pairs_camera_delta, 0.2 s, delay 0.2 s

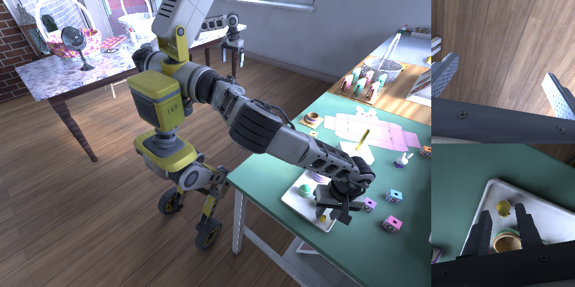R 341 220 634, 3 73 69, -99 -8 13, 31. L 93 -458 1150, 4 73 69, -75 -43 50, 110. Base. Camera 652, -4 -73 -69

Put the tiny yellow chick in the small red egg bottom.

R: position x=+0 y=+7 z=+6 | L: position x=+0 y=+0 z=+0 | base forward=+0 left=+0 turn_left=+0.0
